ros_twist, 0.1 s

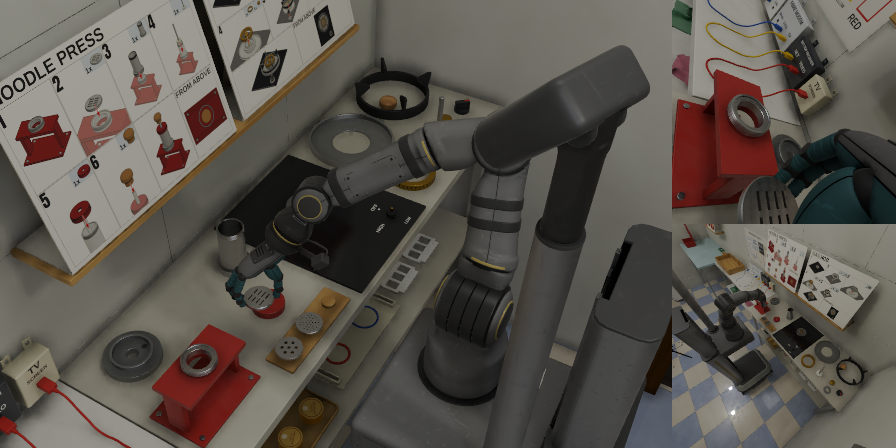R 411 85 168, 0 0 -100, 71 70 0, 47, tips 13 8 105, 18 68 105, 3 68 105. Base. Camera -151 801 1186, 36 -63 -69, -87 -49 0

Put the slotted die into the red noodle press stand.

twist: {linear: {x: 0.052, y: 0.208, z: 0.059}, angular: {x: -0.03, y: 0.01, z: 0.04}}
gripper: {position: 0.032}
thumb: {thumb_x: 0.000, thumb_y: 0.000, thumb_z: 0.000}
index: {index_x: 0.000, index_y: 0.000, index_z: 0.000}
middle: {middle_x: 0.000, middle_y: 0.000, middle_z: 0.000}
cmd_vel: {linear: {x: 0.000, y: 0.000}, angular: {z: 0.00}}
